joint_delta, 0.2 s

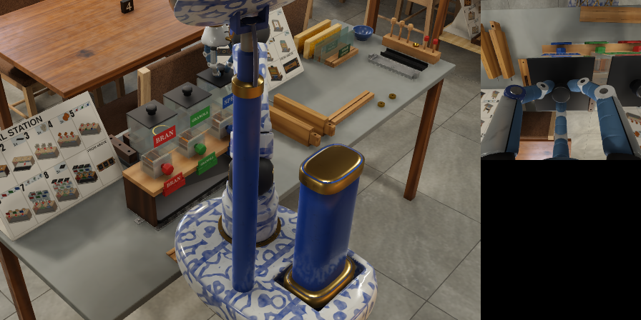R joints 48 31 21 72 -14 83 -86, 466 -303 379, -9 -1 -100, 51 86 -6, 23, tips 0 -19 145, 18 10 145, -16 10 145. Torso joints 586. Base. Camera -711 868 1342, 53 -58 -62, -73 -69 1

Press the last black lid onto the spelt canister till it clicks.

R501501499508500491501485t500520490i474484482m523487486 B500500500
